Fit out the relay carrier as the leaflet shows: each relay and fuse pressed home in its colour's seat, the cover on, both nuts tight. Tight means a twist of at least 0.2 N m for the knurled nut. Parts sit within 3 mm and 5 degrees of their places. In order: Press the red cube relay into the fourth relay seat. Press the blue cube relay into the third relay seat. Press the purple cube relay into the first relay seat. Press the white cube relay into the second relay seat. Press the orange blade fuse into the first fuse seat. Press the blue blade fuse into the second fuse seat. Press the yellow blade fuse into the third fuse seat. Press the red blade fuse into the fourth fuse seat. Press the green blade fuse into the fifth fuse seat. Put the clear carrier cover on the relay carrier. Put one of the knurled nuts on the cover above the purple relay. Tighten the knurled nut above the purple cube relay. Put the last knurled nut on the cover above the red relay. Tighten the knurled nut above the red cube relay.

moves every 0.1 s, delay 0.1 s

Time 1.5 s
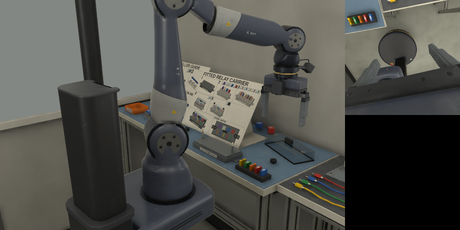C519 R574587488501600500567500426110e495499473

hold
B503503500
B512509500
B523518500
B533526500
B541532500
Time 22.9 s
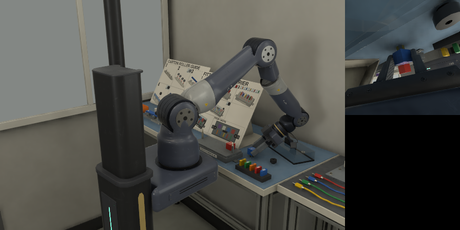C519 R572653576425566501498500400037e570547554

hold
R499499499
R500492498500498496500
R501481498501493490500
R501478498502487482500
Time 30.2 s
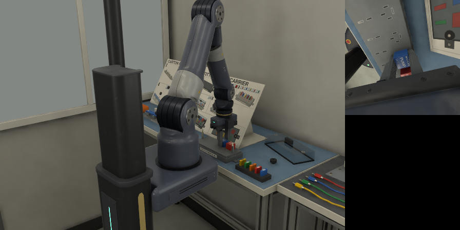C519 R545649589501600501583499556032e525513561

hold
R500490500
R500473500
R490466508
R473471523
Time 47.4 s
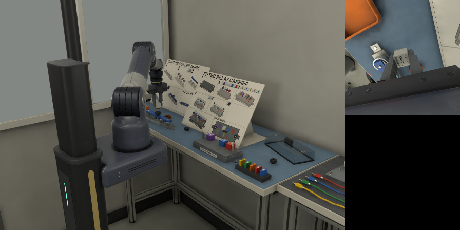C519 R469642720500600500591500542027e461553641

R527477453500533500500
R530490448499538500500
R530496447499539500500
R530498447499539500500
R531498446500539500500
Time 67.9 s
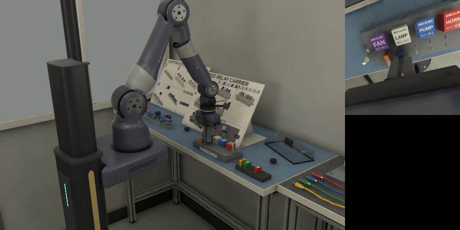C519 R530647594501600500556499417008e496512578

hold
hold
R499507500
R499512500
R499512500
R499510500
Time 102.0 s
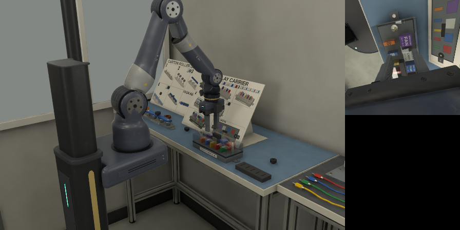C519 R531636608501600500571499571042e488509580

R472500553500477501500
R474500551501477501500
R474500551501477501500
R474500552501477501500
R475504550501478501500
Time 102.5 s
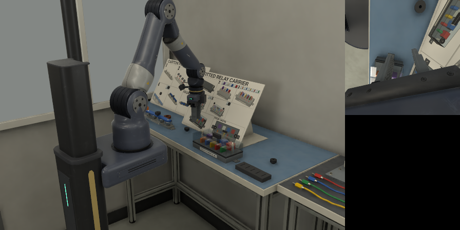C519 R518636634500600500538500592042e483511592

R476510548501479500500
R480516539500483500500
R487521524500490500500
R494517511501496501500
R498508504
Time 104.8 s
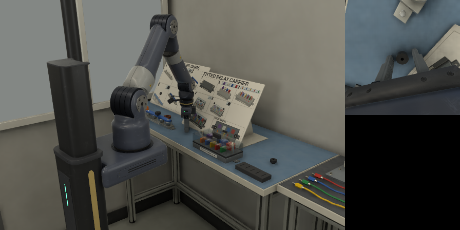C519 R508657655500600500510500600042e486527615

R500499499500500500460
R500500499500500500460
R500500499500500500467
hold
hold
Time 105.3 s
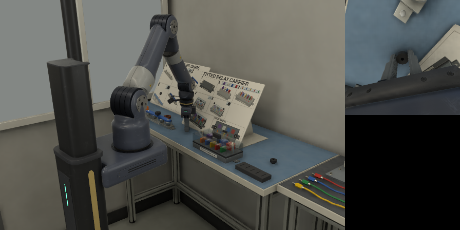C519 R508657655500600500510500600025e486527615

R500496499
R501482498500498500500
R502465494500496500500
R505456484500492500500
R510457473500488500500
R515468462500486501500
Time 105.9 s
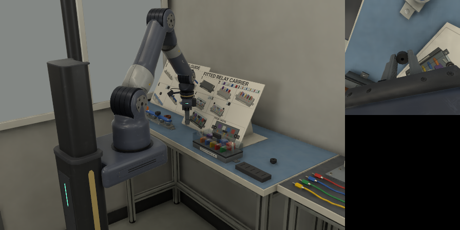C519 R510642650500600500500500600025e481516602

R518481454500486501500
R520490449500486500500
R519496449500486500500
R519499450500486500500
R518500453500488500500
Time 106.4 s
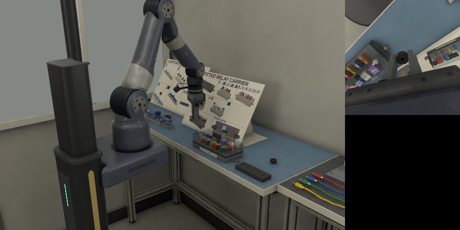C519 R519634627499600501476499597025e482509588

R515501463499492500500
R510503475
R506502487499499499500
hold
R500500500500500500500
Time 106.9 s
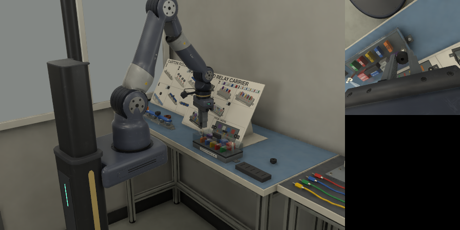C519 R526635610500600500464500593025e485508581

R499500500
hold
hold
hold
R499502500
R499505500501500499500
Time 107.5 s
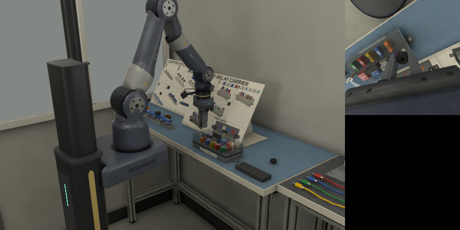C519 R525636610500600500464500593025e485508581

R499506500
R499505500
R500504500
R500504500
hold
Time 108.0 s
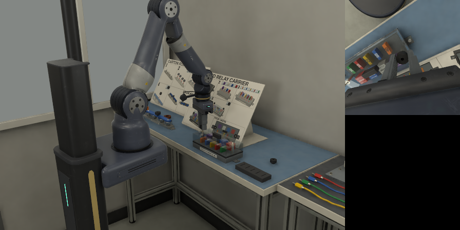C519 R525638610500600501464499593025e487509582

hold
R500500499
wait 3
R500501499
R500503499500504500500
R500503500500523500500
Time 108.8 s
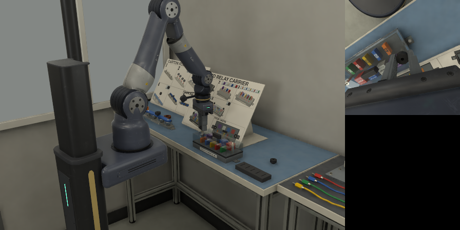C519 R525640610501600501466499594025e488510583

R500501500500543500500
R500500500500552500500
R500500500500554500500
R500500500500555500500
R500500500500554500500
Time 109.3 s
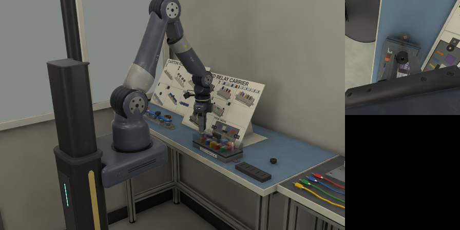C519 R525640610501600501555499584025e488510583

R500500500500555500500
R500500500500555500500
R500500500500554500500
R500500500500554500500
R501500500500554500500
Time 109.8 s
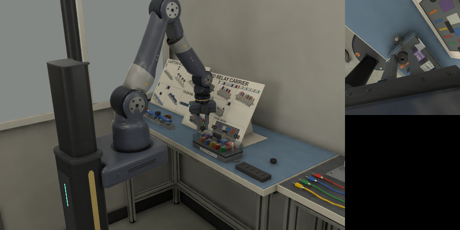C519 R525640610501600501600499495025e488510583

R501500500500554500500
R501500500500555500500
R501500500500554500500
R501500500500555500500
R501500500500554500500
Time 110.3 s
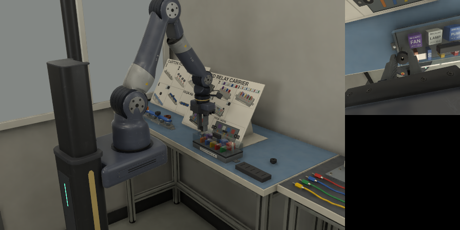C519 R525640610501600501547500412025e488510583

R501500500500555500500
R501500500500555500500
R501500500500555500500
R501500499499555500500
R501500499499555500500
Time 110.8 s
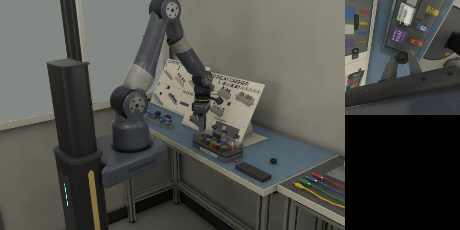C519 R525640610500600500449501414025e488510583

R501500499500555500500
R501500499500554500500
R501500499499554500500
R501500499500554500500
R501500499500555500500
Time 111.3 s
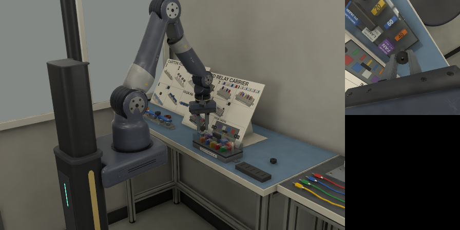C519 R525640610500600501400500500025e488510583

R501500499500555500500
R500500499500550500500
R500500499500532500500
hold
R500500499500502500500
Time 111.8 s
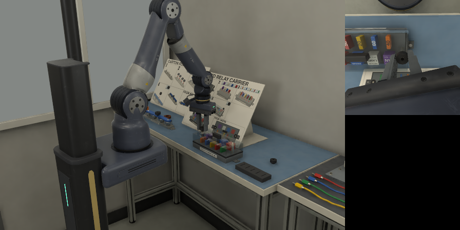C519 R525640610500600501423500564025e488510583

hold
hold
R500500499500500500510
R500500499500500500508
hold
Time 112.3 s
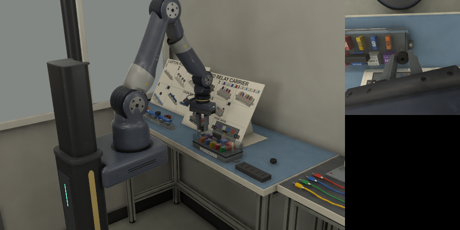C519 R525640610500600501424500565033e488510583

hold
R500500499500496500500
R500500500500477500500
R500499500500456500500
R500499500500447500500
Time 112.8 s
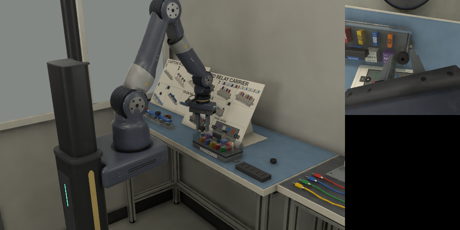C519 R525640610500600500406500535033e488510583

R500499500500446500500
R500500499500445500500
R500500499500446500500
R500499500500446500500
R500499500500446500500
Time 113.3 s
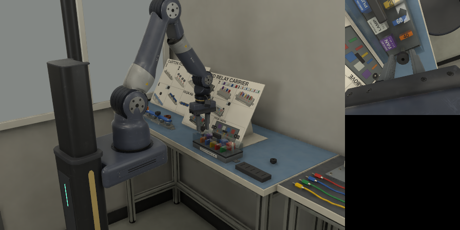C519 R525640610501600500416501446033e488510583

R500500500500445501500
R500500500500445501500
R500499500500445500500
R499499499500446500500
R499500499500445500500
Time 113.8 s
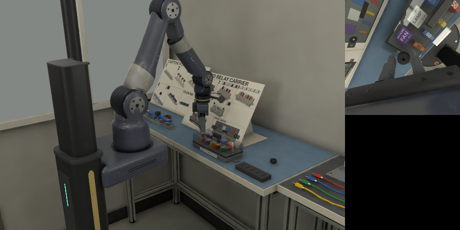C519 R525640611501600500514500401033e488510583

R500500499500446500500
R500499500500446500500
R499499500500445500500
R499500499500445500500
R500500499500445501500
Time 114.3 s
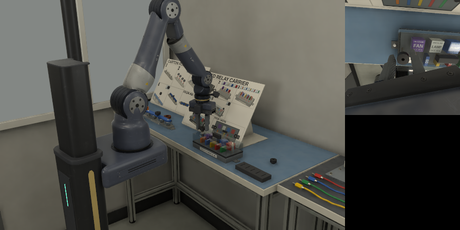C519 R525640611501600500588499452033e488510583

R500499499500446501500
R500499499500445500500
R499500499500446500500
R499500499500445500500
R500499499500445500500
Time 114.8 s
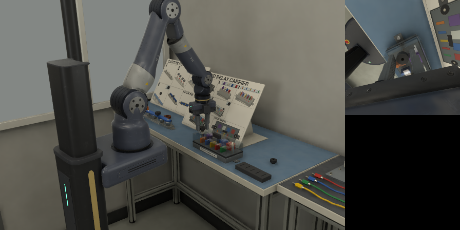C519 R525640610500600500586499551033e488510583

R500499499501446500500
R500500500501446500500
R500500499500445500500
R501499499500446500500
R500499499500449500500
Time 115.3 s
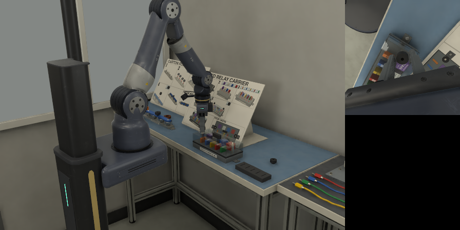C519 R525640610500600501490499600033e488510583

R500500500500468500500
R500500500
hold
hold
R500499499500500500467
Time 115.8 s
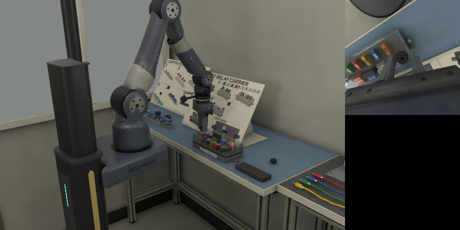C519 R525640610500600500463500593033e488510583

hold
hold
hold
R500500499500513500500
R500500499500535500500
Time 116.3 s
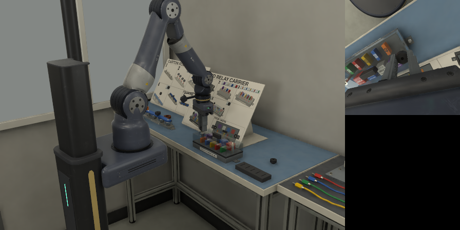C519 R525640610500600500470500595023e488510583

R500500500500549500500
R499500500500554500500
R499500500500554500500
R500500500500555500500
R500500500500555500500
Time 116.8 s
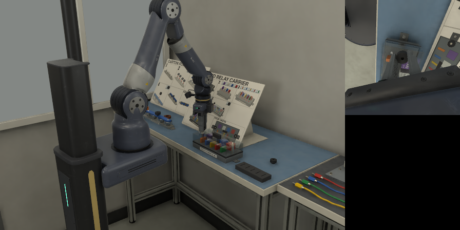C519 R525640610500600501563499578023e488510583

R500500500500555500500
R500500500500554500500
R500500500500554500500
R500500500499554500500
R500500500499554500500
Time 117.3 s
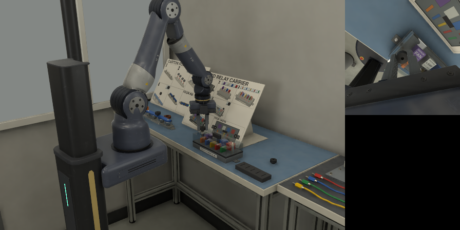C519 R525640610500600501599500486023e488510583

R500500500500555500500
R501500500500555500500
R501500500500554500500
R501500500500555499500
R501500500500555499500
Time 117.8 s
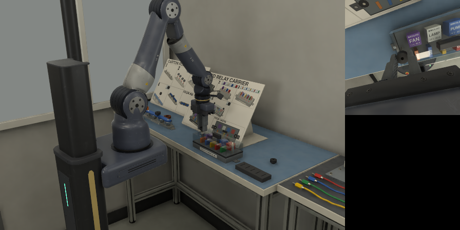C519 R525640610500600501539501408023e488510583

R501500500499555500500
R501500500499555500500
R501500500500554500500
R501500500500554500500
R501500499499555500500
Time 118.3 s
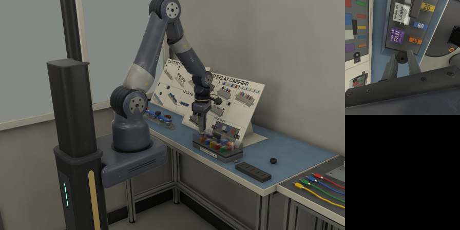C519 R525640610500600501440501420023e488510583

R501500499499555500500
R501500499499555500500
R501500499499555500500
R500500499500554500500
R500500499500555500500
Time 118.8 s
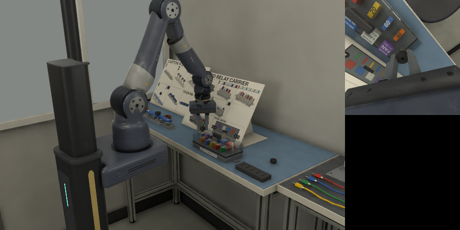C519 R525640611500600501400500500023e488510583

R500500499499555500500
R500500499499542500500
R500500499500520500500
hold
hold
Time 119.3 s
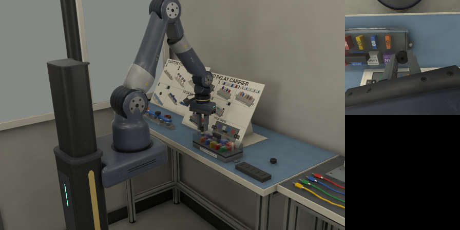C519 R525640610500600501424500564023e488510583

R500500499500500500510
hold
hold
hold
R500499500500496500500
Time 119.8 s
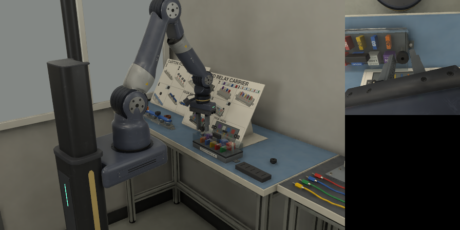C519 R525640610500600501424500565033e488510583

R500499500500477500500
R500500499500457500500
R499500499500448500500
R499500499500445500500
R500499500500445500500
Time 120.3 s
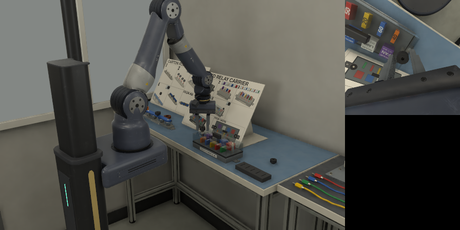C519 R525640610501600500400501495033e488510583

R500499500500445500500
R500500499500445500500
R500500499500446500500
R500500499500445501500
R500499500500445501500
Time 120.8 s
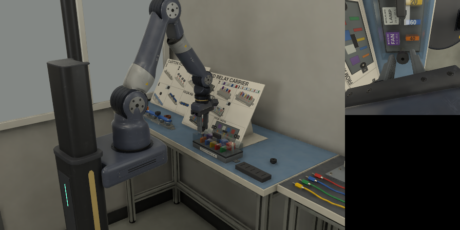C519 R525640610501600500454500411033e488510583

R500499499500446500500
R500500499501446500500
R499500499500445500500
R500500500500446500500
R500499500500446500500
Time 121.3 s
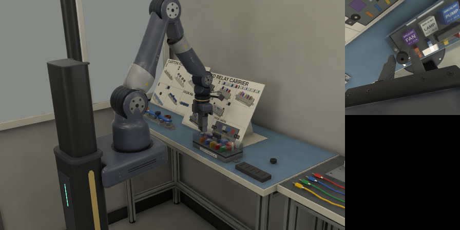C519 R525640610501600500552500415033e488510583

R500499499500445500500
R500500499500446500500
R500500500500446500500
R500500500500445500500
R500499499500445500500
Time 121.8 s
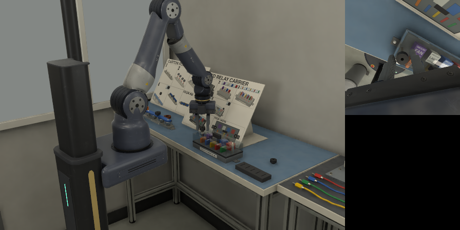C519 R525640610501600501600499491033e488510583

R500499499500445500500
R499500499500445500500
R499500500500446500500
R500500500500445500500
R500499499500445500500
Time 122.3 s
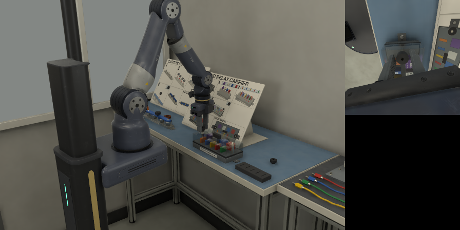C519 R525640610501600501559499581033e488510583

R500499499500445500500
R500500499500445500500
R500500500500450500500
R500499500500469500500
hold
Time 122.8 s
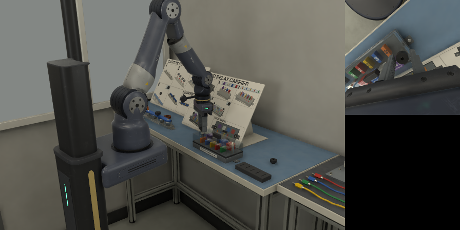C519 R525640610501600500467500594033e488510583

R500500499
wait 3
R499499499500500500467
hold
hold
R500500500
